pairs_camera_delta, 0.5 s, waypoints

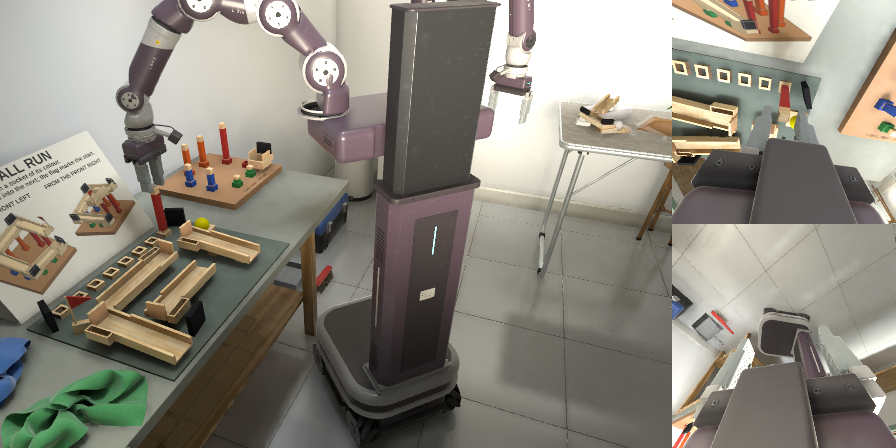R 531 -338 1451, 0 86 52, 69 37 -62, 94. L -467 -102 1188, 0 86 52, 36 -48 80, 34. Base. Camera 690, 0 -85 -52

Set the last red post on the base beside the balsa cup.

R: position x=+0 y=+0 z=+0 | L: position x=+0 y=+22 z=+14 | base forward=+0 left=+0 turn_left=+0.0
